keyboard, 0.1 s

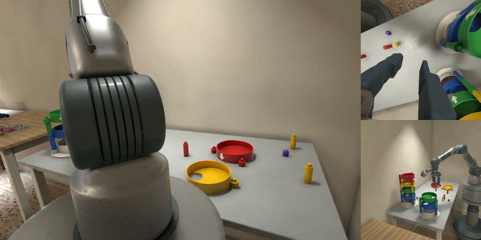R -381 152 866, 0 100 0, -46 0 89, 42. Base. Camera 397, -2 28 96, 100 6 0

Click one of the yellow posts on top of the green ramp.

> d27 f2 s2 q2
